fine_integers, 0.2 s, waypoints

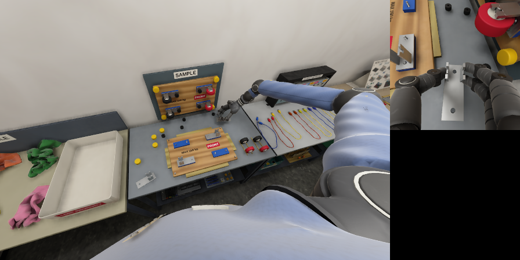R 805 -389 84, 12 63 -77, 98 -17 1, 29, tips 0 -26 176, 15 25 178, -15 25 178. Camera 131 -26 864, 60 -13 -79, -22 -98 0
80493,-38922,8365,-19938,-16798,-7310,2893,0,-2624,17566,1517,2515,17754,-1517,2522,17772

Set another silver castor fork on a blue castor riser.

77672,-36425,11965,-19668,-17023,-7210,1426,0,-419,16665,1517,658,17155,-1517,773,17227
